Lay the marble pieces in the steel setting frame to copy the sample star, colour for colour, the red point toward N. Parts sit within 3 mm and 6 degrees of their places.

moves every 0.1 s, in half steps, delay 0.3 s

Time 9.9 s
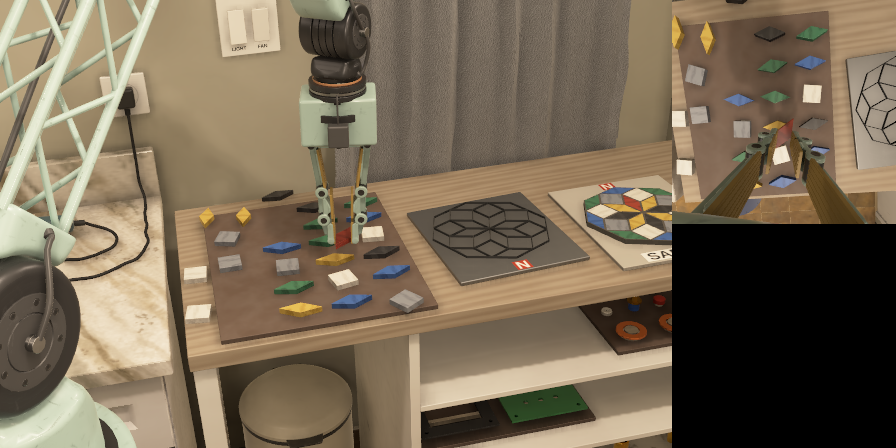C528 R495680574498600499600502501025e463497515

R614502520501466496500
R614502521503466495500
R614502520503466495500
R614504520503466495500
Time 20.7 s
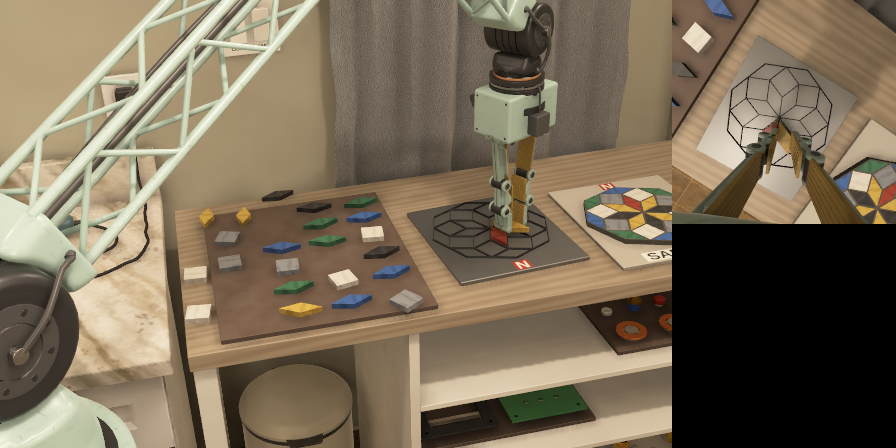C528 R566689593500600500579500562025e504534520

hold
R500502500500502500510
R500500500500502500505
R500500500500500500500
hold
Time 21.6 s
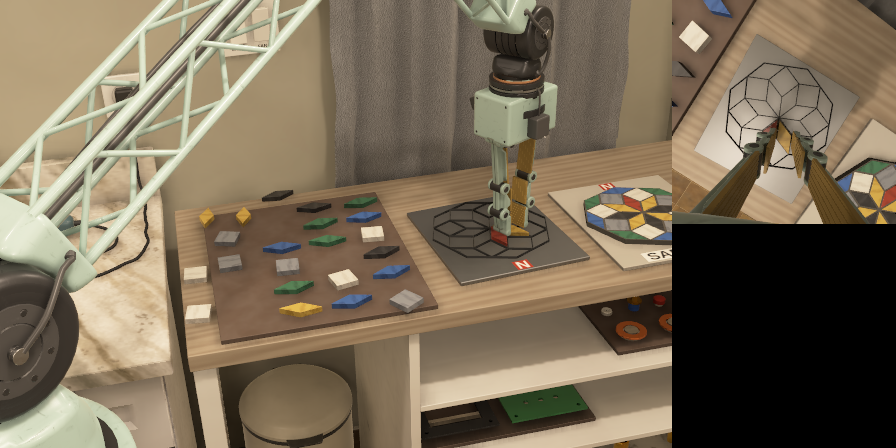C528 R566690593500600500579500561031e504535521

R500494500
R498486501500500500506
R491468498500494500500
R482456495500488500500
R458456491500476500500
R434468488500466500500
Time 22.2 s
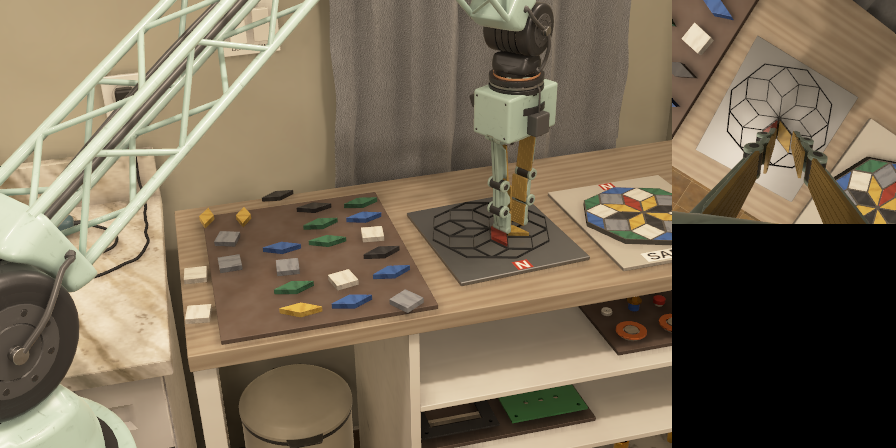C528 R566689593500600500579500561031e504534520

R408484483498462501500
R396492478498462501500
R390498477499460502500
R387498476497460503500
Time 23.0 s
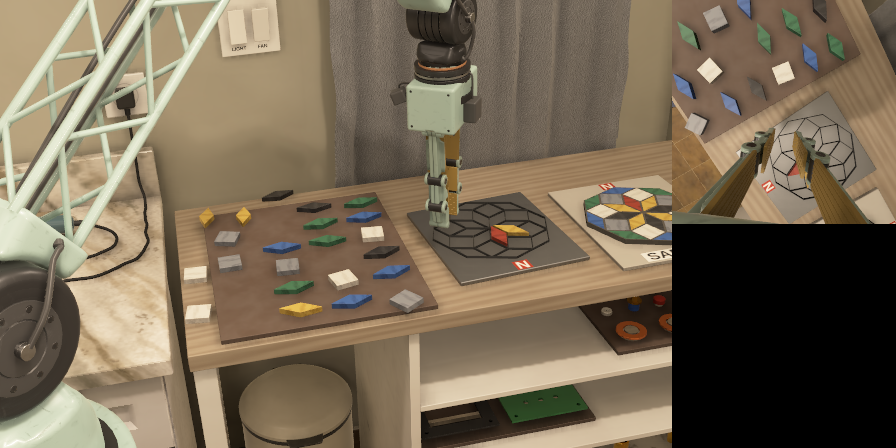C528 R533680585501600501541498591037e486512517

R429528485497468505500
R455526490497474505500
R482520495499486504500
R494512500
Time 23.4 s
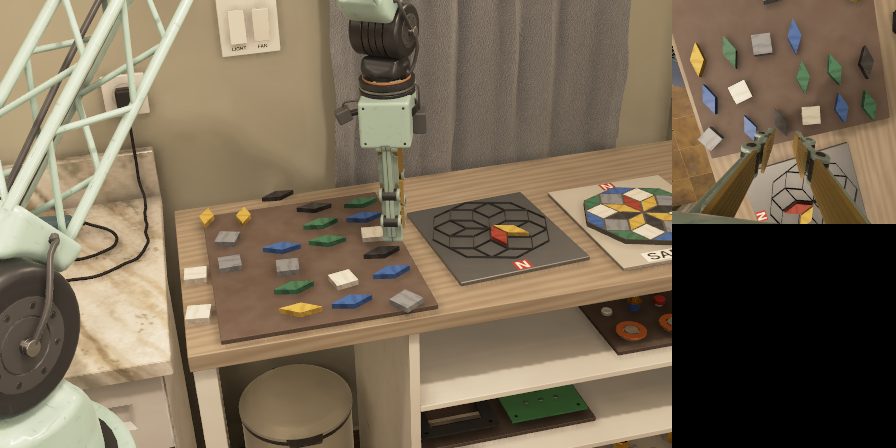C528 R512683580502600501514499599037e474505518

R500504500
hold
hold
hold
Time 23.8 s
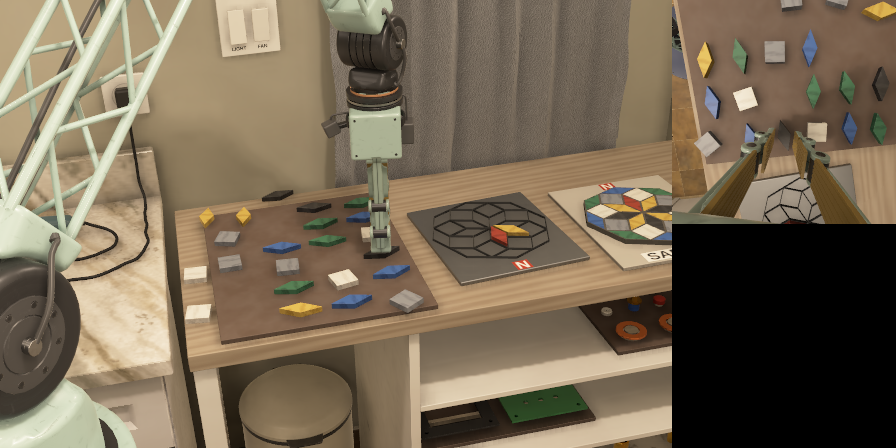C528 R508687580500600500505500600037e473506519

R500500500500498500500
R500504500
R500508500500500500500
R500514500
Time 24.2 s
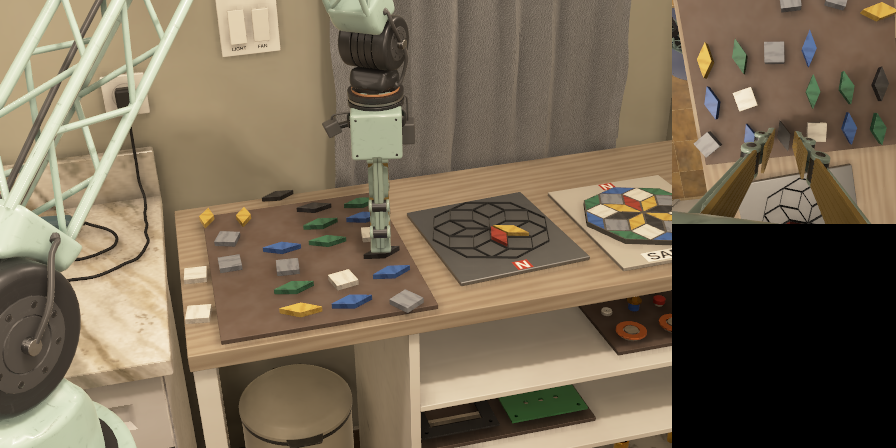C528 R508687580500600500505500600037e473507519

R500514500
R500512500
R500508500
R500506500
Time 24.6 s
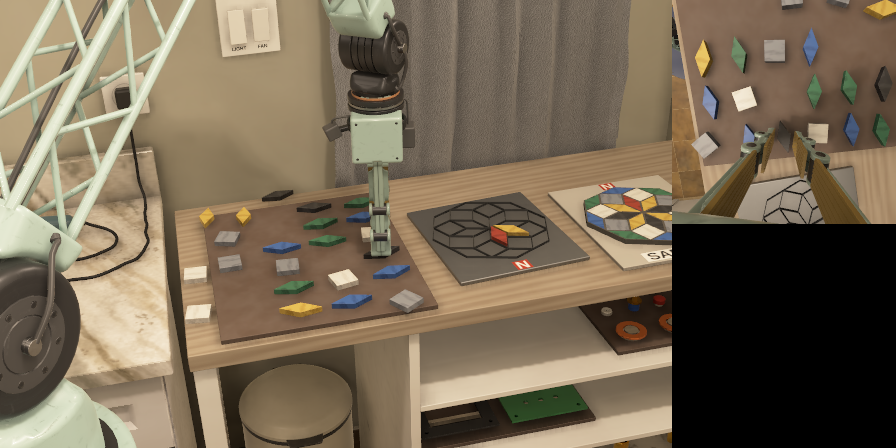C528 R508689579500600500505500600037e474508520

hold
hold
R500500500500500500486
hold
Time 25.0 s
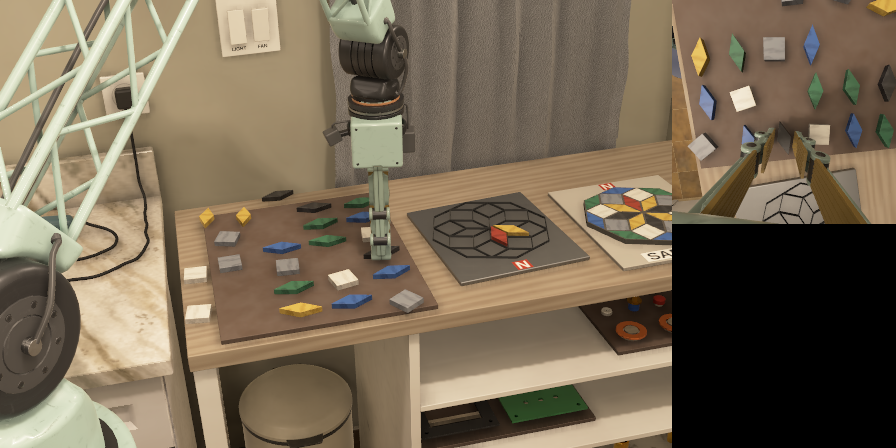C528 R508691580500600500505500600037e474509521

hold
hold
hold
R500500500500500500495
hold
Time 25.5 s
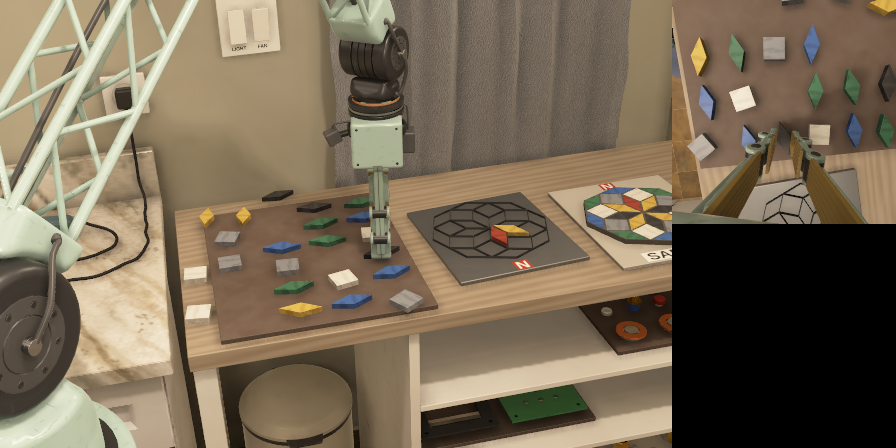C528 R508691580500600500505500600026e474509521

hold
R500492500
R502484501
R509466502
R521456507
R546454514498502501500
R571466523
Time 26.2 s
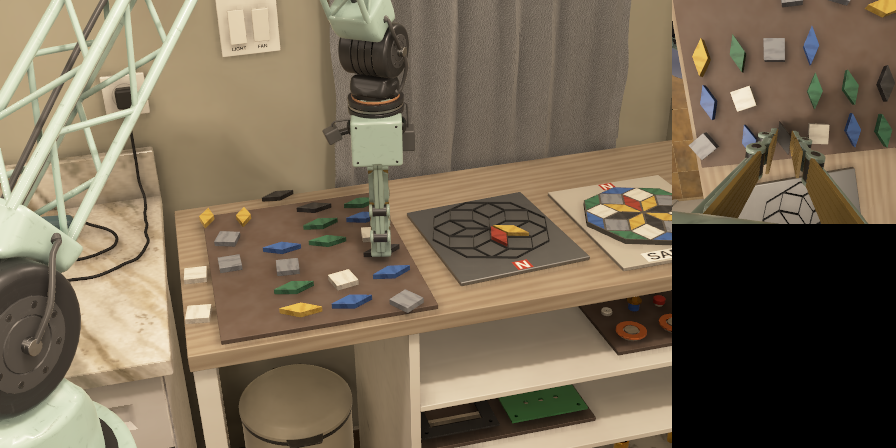C528 R508689580500600501505499600026e474508520

R594482531498504501500
R605494534502504499500
R612502537502504499500
R612504535503504497500
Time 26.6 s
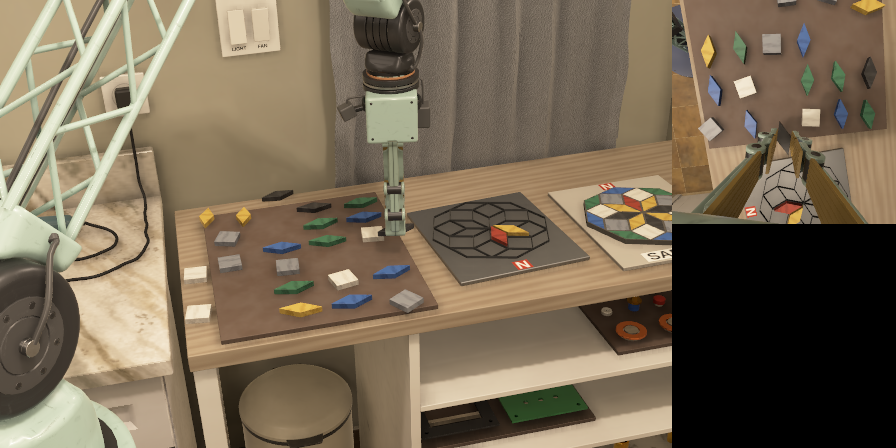C528 R517680583500600500506500600026e476506517

R610506537503506497500
R610510535503506495500
R605522534503504495500
R598530530
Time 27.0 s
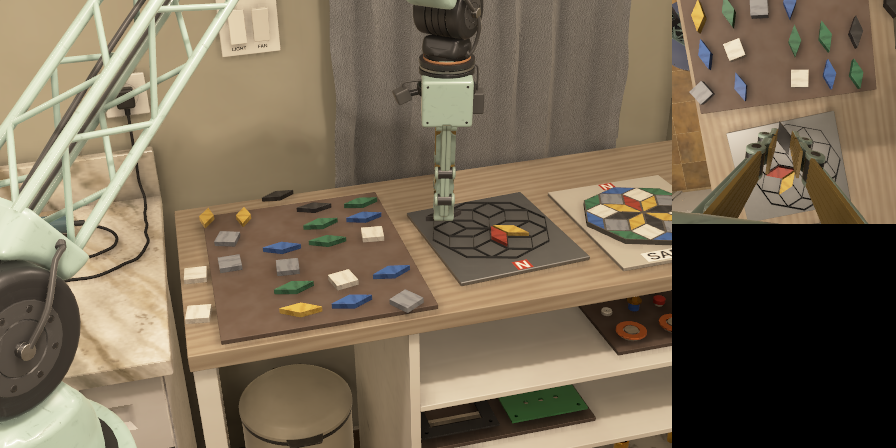C528 R539679590498600499509501600026e488517519

R576532524503502495500
R551530517
R526522509
R509512504
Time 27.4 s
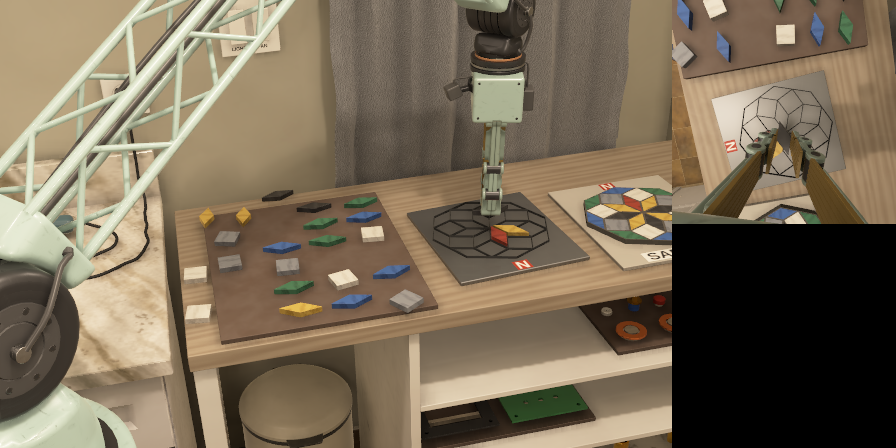C528 R560683597498600499512501599026e500532522

R500504500
R498502501502500499500
hold
hold
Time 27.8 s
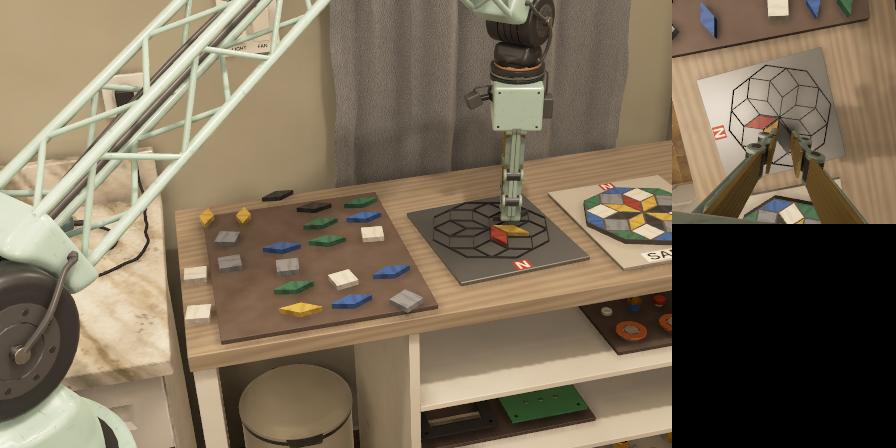C528 R567687600499600500513500599026e504539524

R500504500
R500508500
R500510500
R500510500
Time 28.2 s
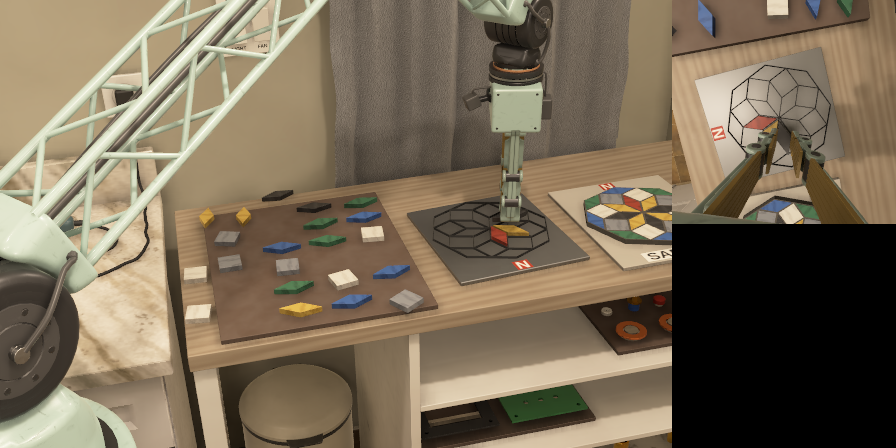C528 R567687600499600501513499599026e504538523

R500508500
R500506500
hold
hold
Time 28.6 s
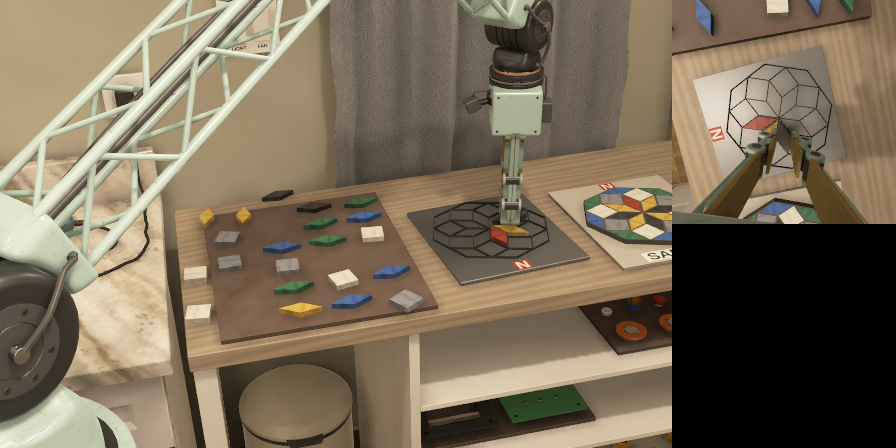C528 R567689600499600501513499599026e504540524

R500500500500500500510
R500500500500500500505
hold
hold
hold
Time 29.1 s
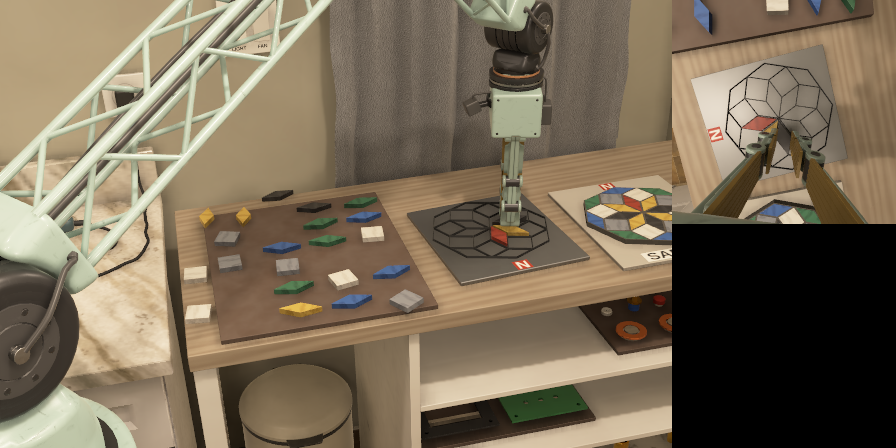C528 R567690600499600501513499599026e504540524

hold
R500494500
R498486501500500500506
R490468501500502500500
R476456505500504500500
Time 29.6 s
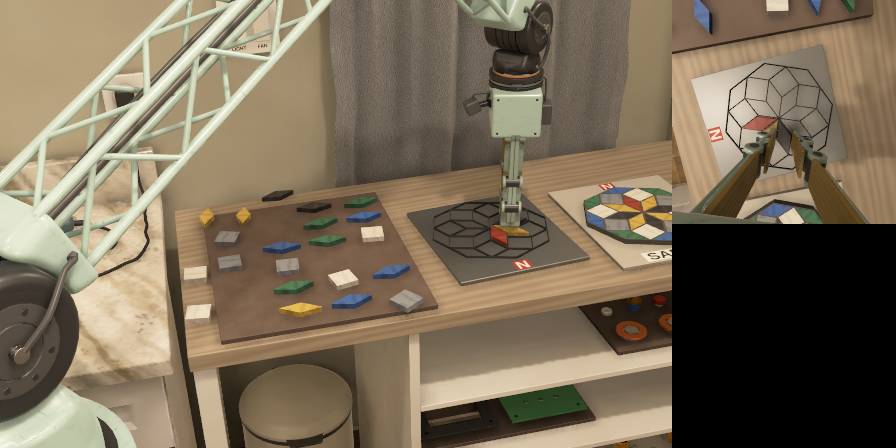C528 R567690600499600501513499599031e504540524

R449456510500506500500
R421468514498510501500
R399484518498518501500
R389492519498524501500
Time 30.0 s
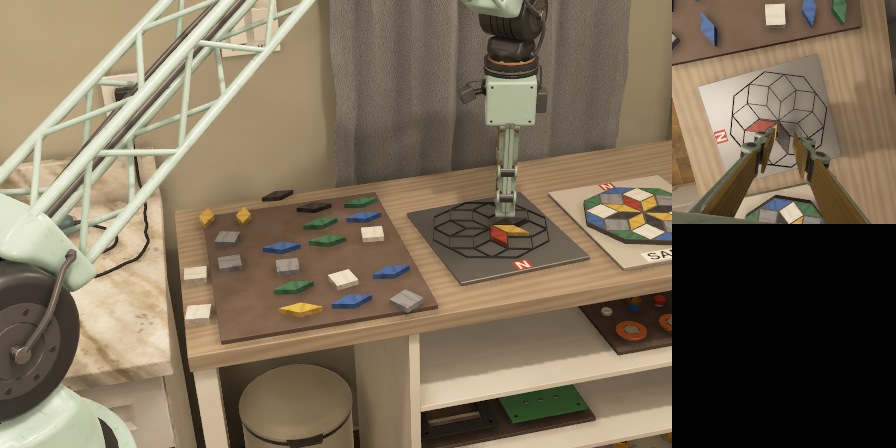C528 R564683601500600501514499599037e502535523

R388498522498528501500
R388500522499528502500
R388500522499530502500
R387500520499530502500
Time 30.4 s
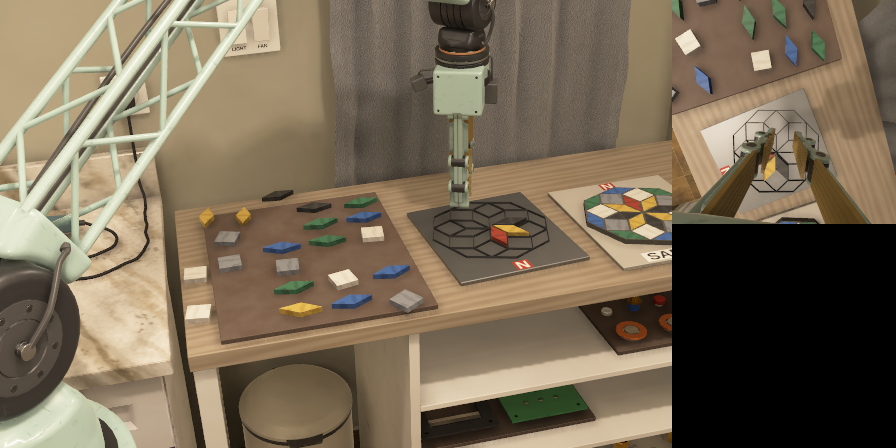C528 R542680604501600501528499596037e490525525

R386500522499530502500
R387498520499530504500
R387500520499530504500
R387500520499530502500
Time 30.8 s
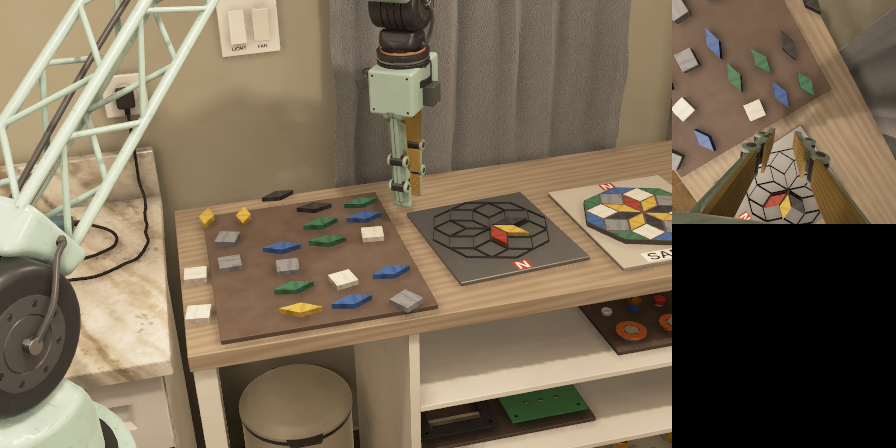C528 R519680608501600501548499587037e476519528

R388498522499528502500
R387500520499528502500
R388500522501530504500
R388502522501530504500
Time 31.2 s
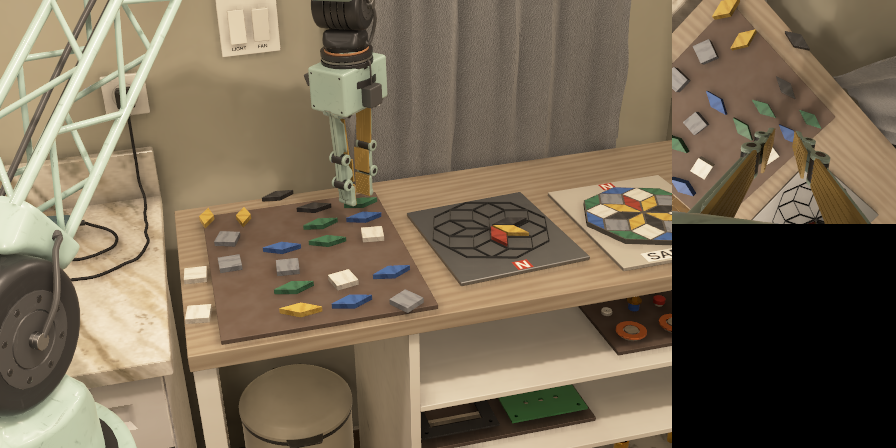C528 R495680612501600500567499574037e463514532

R390502521499528502500
R387508520499526502500
R389516519501522502500
R397522519501518504500
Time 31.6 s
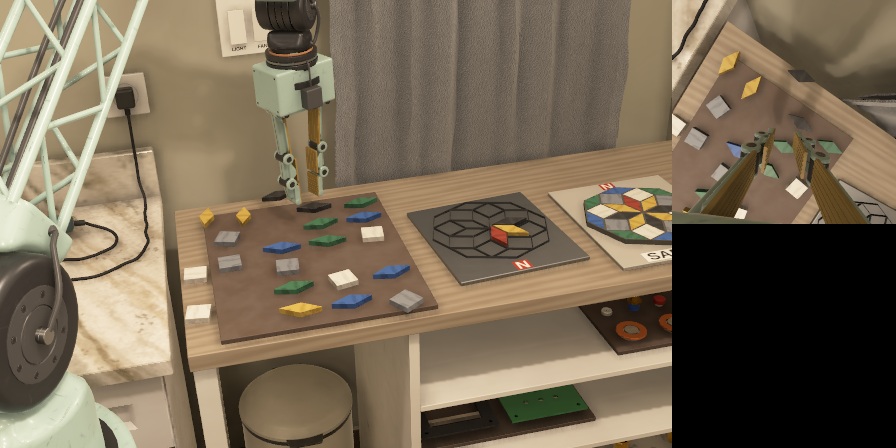C528 R472680616501600501581499558037e449512535

R420526517501512504500
R445526510499506504500
R474518503501502502500
R492512502
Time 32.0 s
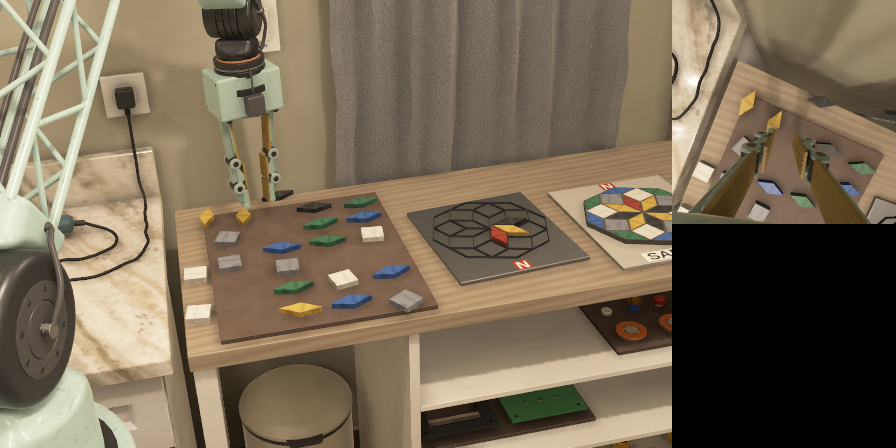C528 R449684619501600500589499545037e435512539

hold
hold
R500500500501500502500
hold
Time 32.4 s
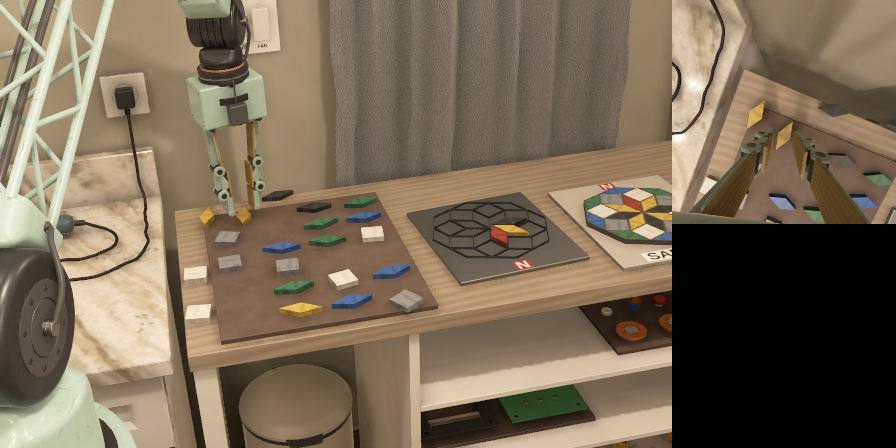C528 R444687620501600500590499543037e430515541

hold
R500506500
R500512500
R501516502
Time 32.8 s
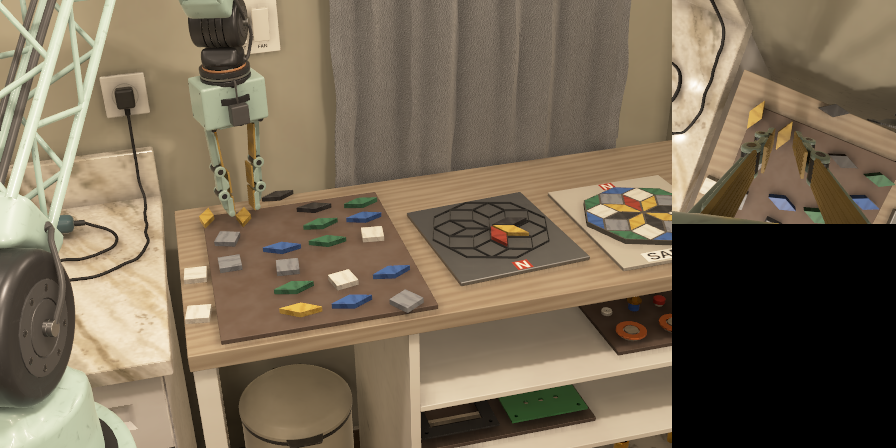C528 R444687620500600500590500543037e431515541

R500514500
R500510500
R500506500
R500504500
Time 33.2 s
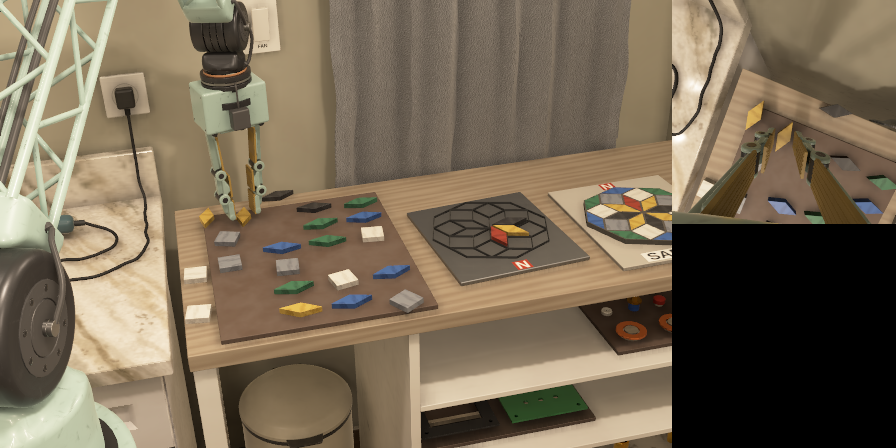C528 R444689620500600500590500543037e431516542

R500502500500500500486
hold
hold
hold
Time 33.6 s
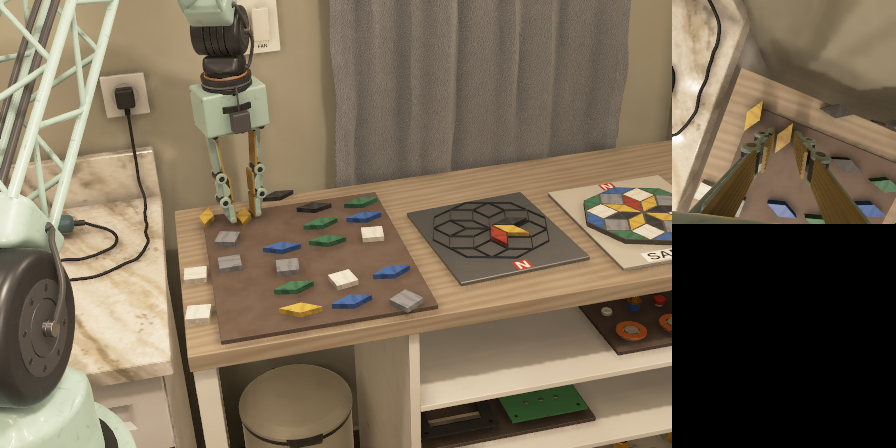C528 R444691620500600500590500543037e431517543

R500500500500500500494
hold
hold
hold
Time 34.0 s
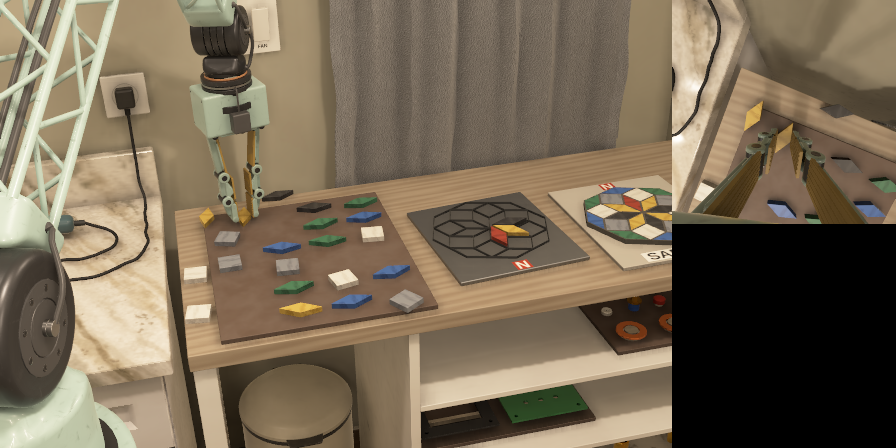C528 R444691620500600500590500543026e431517543

R500494500
R502484499
R508466498
R518454497500502500500
R540454495498504501500
R566466491498506501500
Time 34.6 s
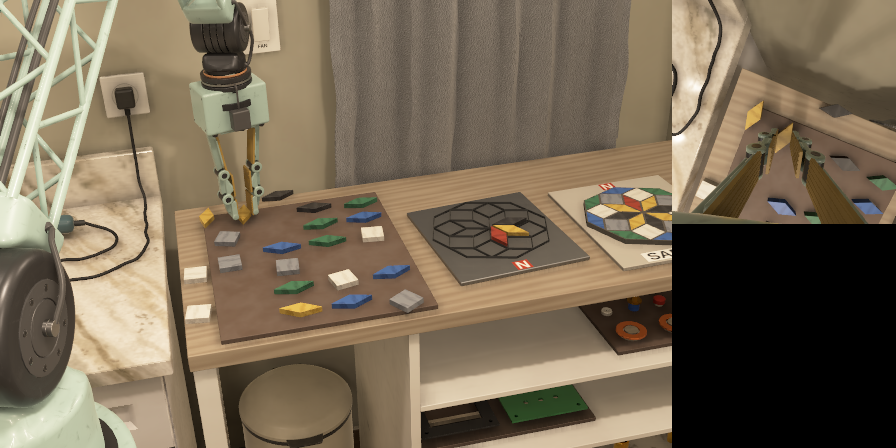C528 R444689620500600500590500543025e431516542

R592482488499510502500
R606492486500514500500
R614500484500516500500
R614500484499518498500
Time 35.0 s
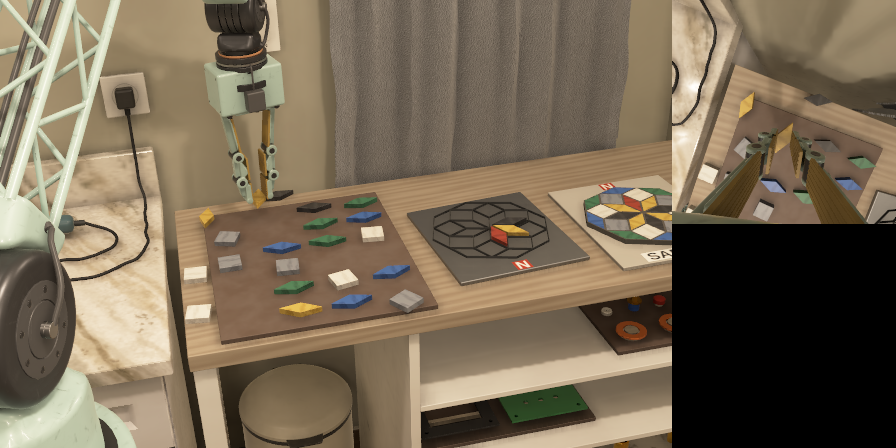C528 R454680619500600500592500540025e435512538

R614500484501518498500
R612502485499518496500
R614502484499516496500
R614500484499516498500
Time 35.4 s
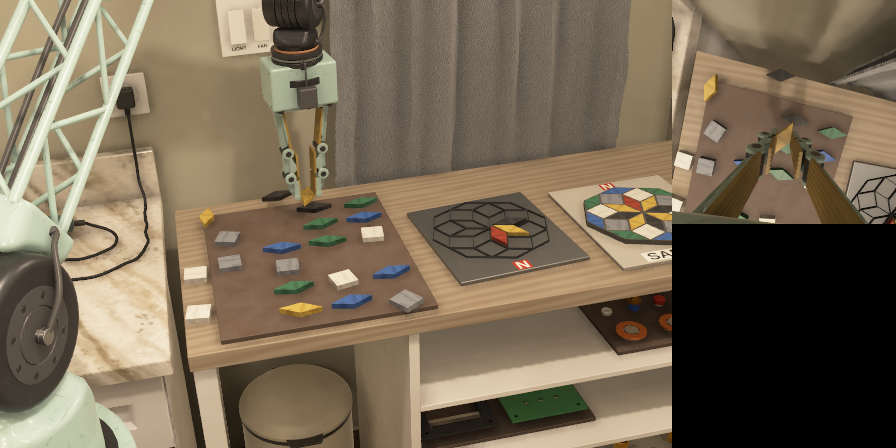C528 R478679616498600500596501529025e450513535

R614500484501518498500
R614500484501518496500
R614502484501518496500
R614502484501518496500
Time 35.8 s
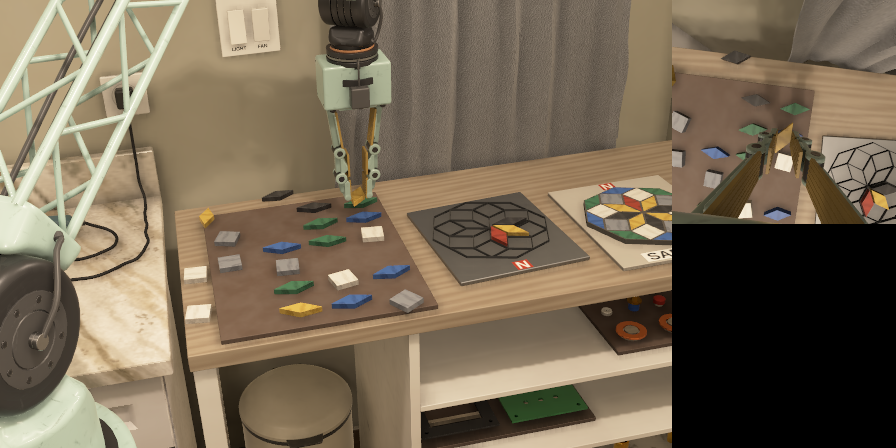C528 R502680613498600499599502517025e464517533

R612500485501516498500
R612502485501516498500
R614504484501518498500
R614508484501516496500
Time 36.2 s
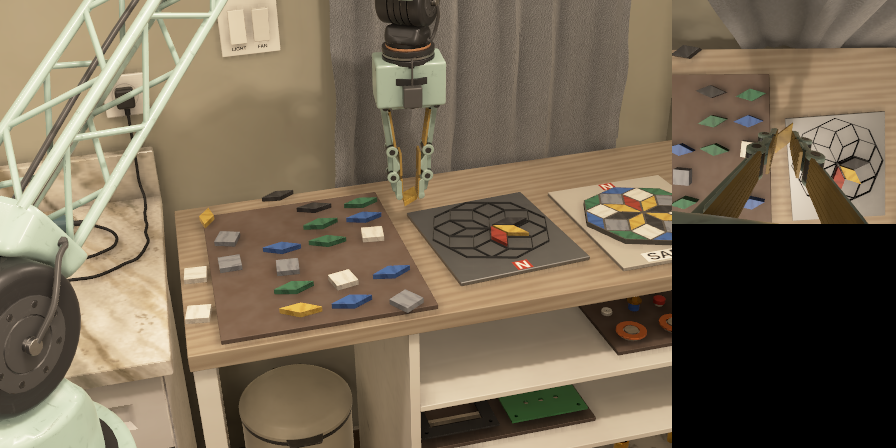C528 R526680610499600500600501504025e478522530

R606518484501514496500
R594528488501510496500
R570530490501508496500
R545528496
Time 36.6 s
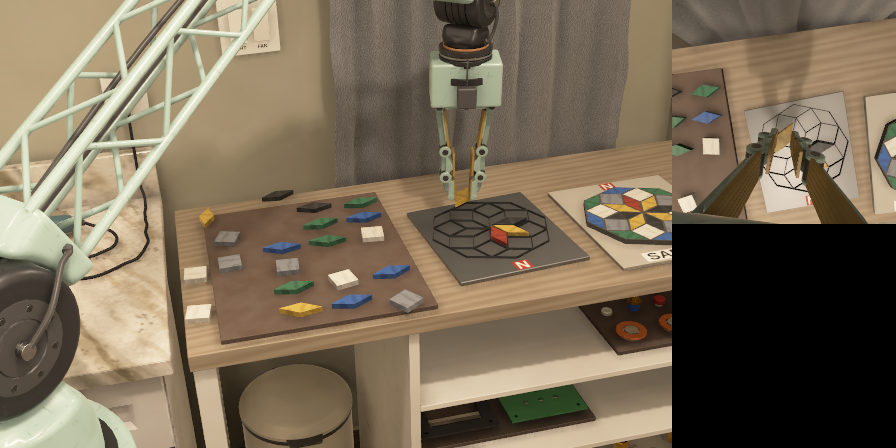C528 R549681607499600500600501492025e491530527

R520520498
R504510501
R498504501
R498500501500500500500
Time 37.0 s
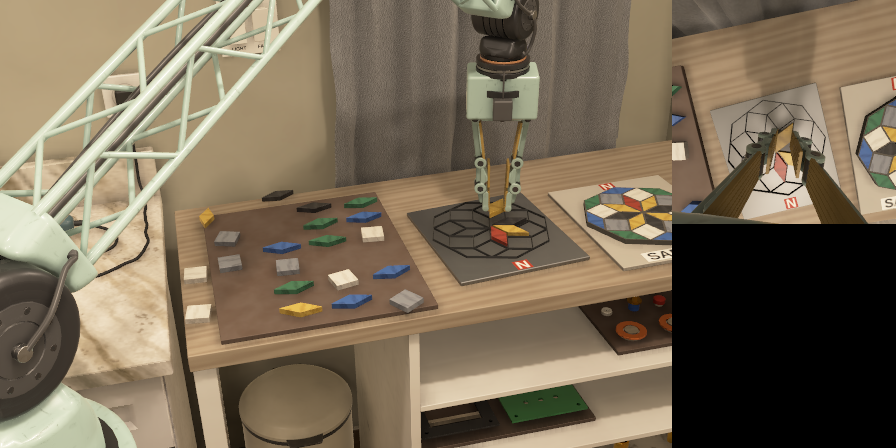C528 R563686606499600500599501487025e501540527

hold
hold
R498506501
R498510501
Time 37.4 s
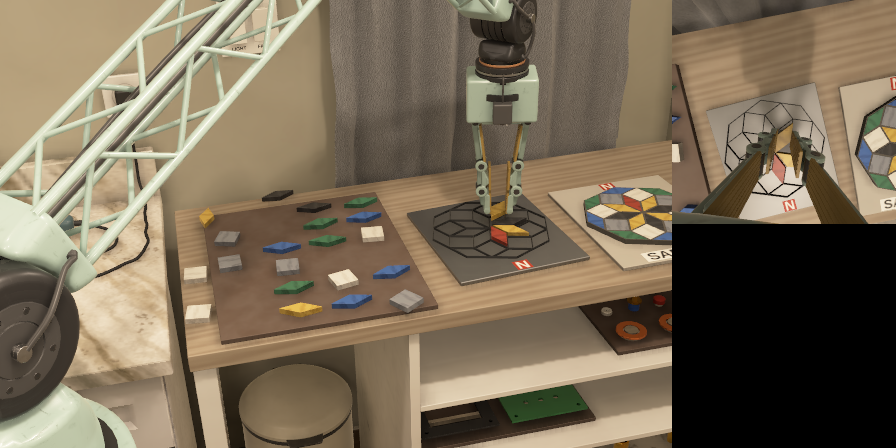C528 R563687606500600500599500487025e501540527

R500512500
R500510500
R500506500
R500504500
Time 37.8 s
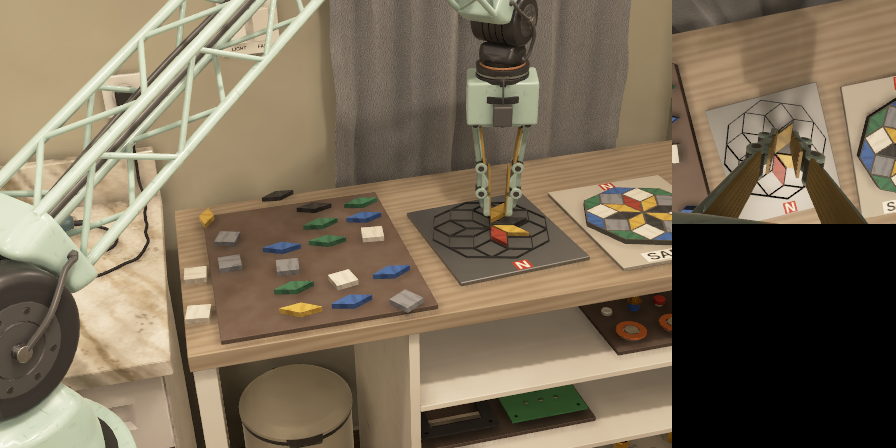C528 R563689606500600500599500487025e501541527

hold
hold
R500500500500500500510
R500500500500500500505
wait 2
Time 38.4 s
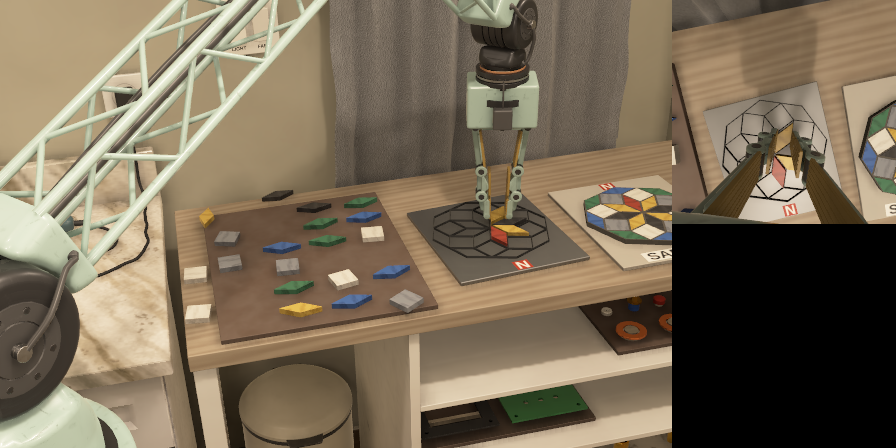C528 R563690606500600500599500487025e501542527

hold
hold
R500494500
R498486501500500500506
R490468503
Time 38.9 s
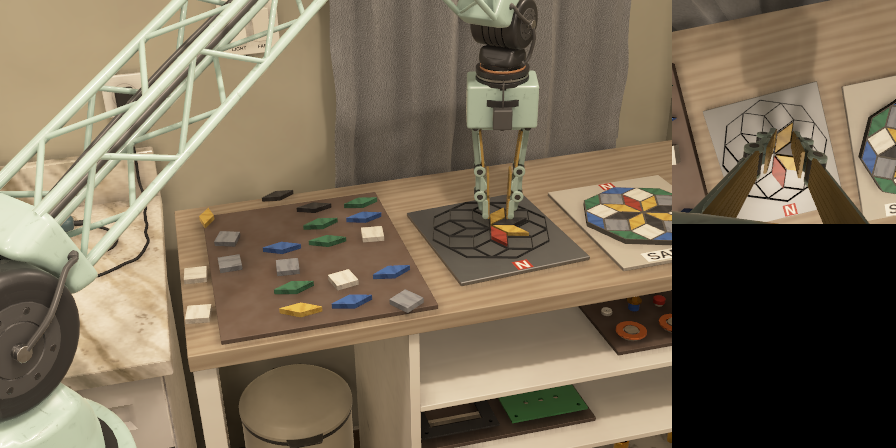C528 R563690606500600500599500487031e501542527

R479456508500502500500
R455456519500506500500
R432468530500508500500
R409484537498512501500
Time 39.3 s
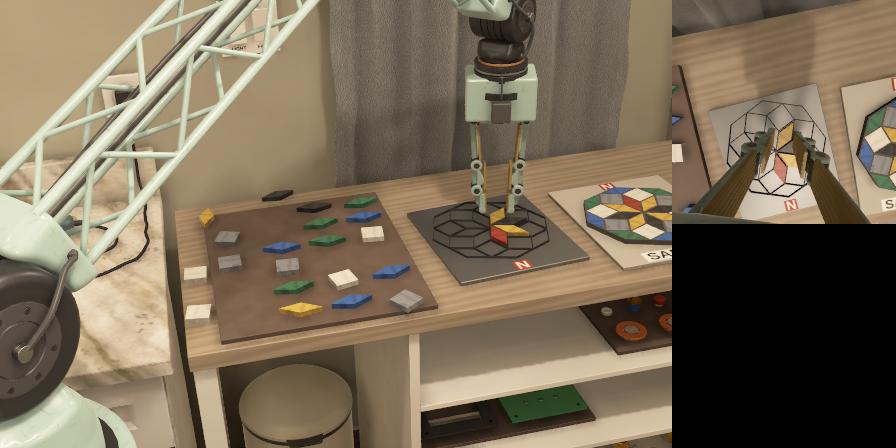C528 R561686606500600500599500487037e500539527

R397494540498516501500
R392498543498520501500
R392500543500522500500
R394502543501522502500
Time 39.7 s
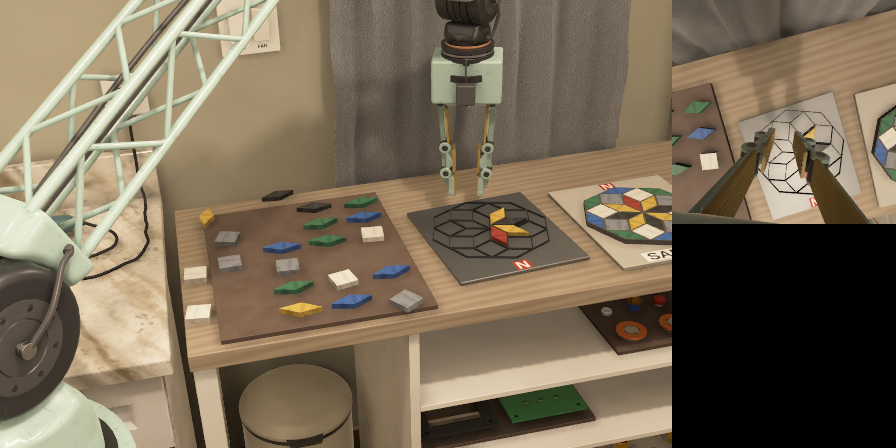C528 R546680612500600501598500480037e491532529

R396500542501520502500
R396500542499520502500
R392498543499522502500
R394500543501522504500
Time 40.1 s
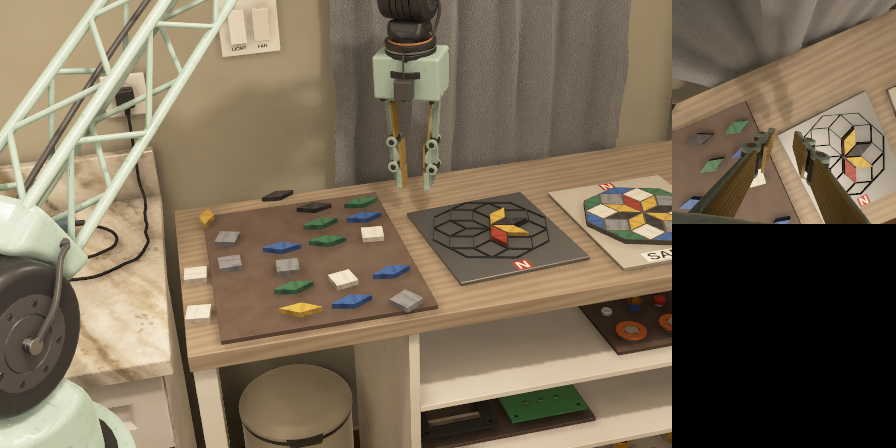C528 R523680621501600500593499464037e478528534

R394500543501520504500
R393502541501520502500
R394502543501522502500
R394506543501520502500
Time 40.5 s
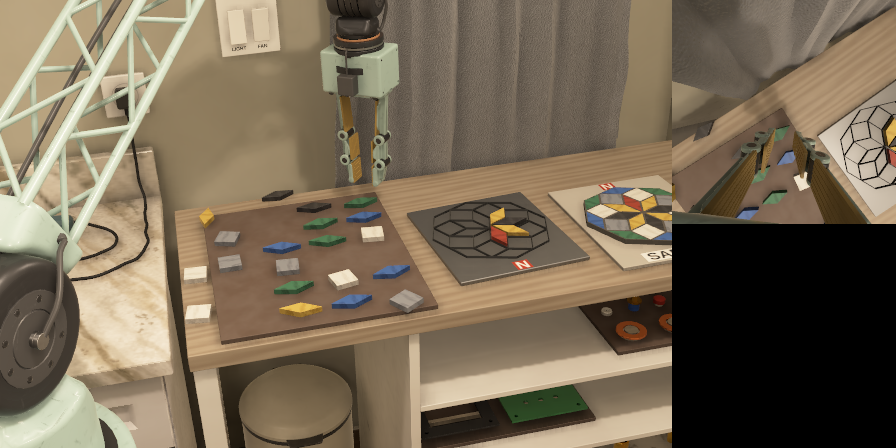C528 R501680629501600500587499450037e465527540

R396512542501518502500
R397524540501516502500
R405532538501514502500
R430536530
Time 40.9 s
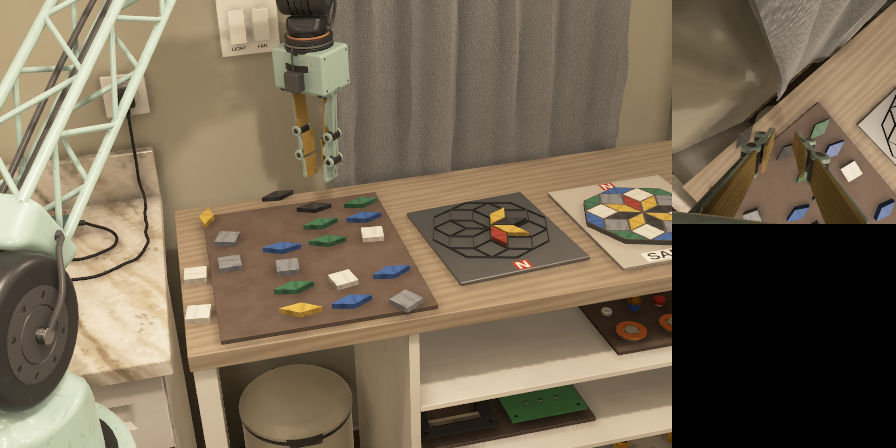C528 R479680638501600500578499438037e452527545

R452532520503504503500
R477520509503502503500
R492508502
R500504500
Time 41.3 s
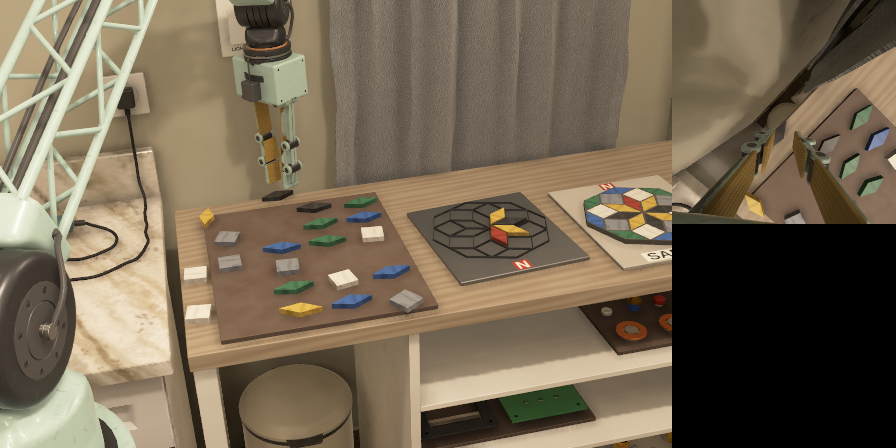C528 R461687644501600499573498431037e440533551

hold
hold
hold
R500506500
